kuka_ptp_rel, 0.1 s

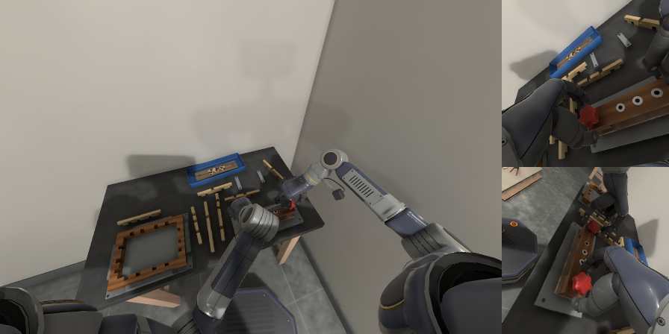R joints 58 57 -82 86 92 -83 -73, 432 -180 93, 0 0 -100, -13 99 0, 53, tips 15 13 124, 23 81 125, 7 81 125, -10 40 66, -22 39 59. L joints -83 18 37 103 -46 -98 54, 386 -6 93, 0 0 -100, -92 -40 0, 54, tips 15 -12 124, 23 -81 125, 7 -81 125, -10 -40 66, -22 -39 59. Torso joints 613. Base. Camera 112 -7 673, 67 -4 -74, -7 -100 0

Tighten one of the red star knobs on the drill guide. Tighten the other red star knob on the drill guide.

R: PTP_REL {A1 0.31, A2 -0.19, A3 -0.03, A4 0.36, A5 -0.32, A6 0.37, A7 0.84}
R: GRIP(43.2)
L: PTP_REL {A1 0.06, A2 0.52, A3 -0.02, A4 -0.51, A5 -0.75, A6 -0.56, A7 0.98}
L: GRIP(43.9)
